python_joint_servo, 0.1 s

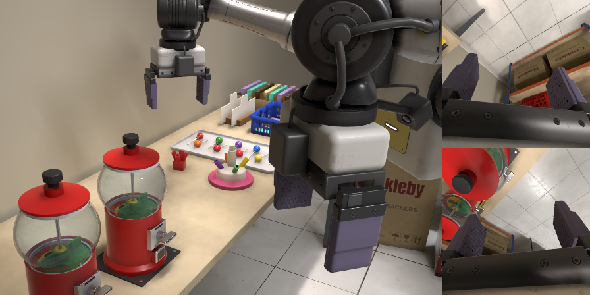R joints 106 45 -94 121 -77 91 158, 426 -172 377, 0 -1 -100, -99 -13 0, 94. L joints -22 119 28 113 115 -82 34, 423 398 426, 0 0 -100, 0 100 0, 94. Torso joints 365. Base. Camera 628 731 649, -29 -88 -38, -95 30 4
right.servo_j([1.850, 0.790, -1.641, 2.115, -1.338, 1.585, 2.761])
right.gripper.move(0.094)
left.servo_j([-0.389, 2.070, 0.487, 1.980, 2.012, -1.435, 0.595])
left.gripper.move(0.094)
torso.move(0.365)
base.move(0.000, 0.000, 0.000)

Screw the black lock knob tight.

finish()
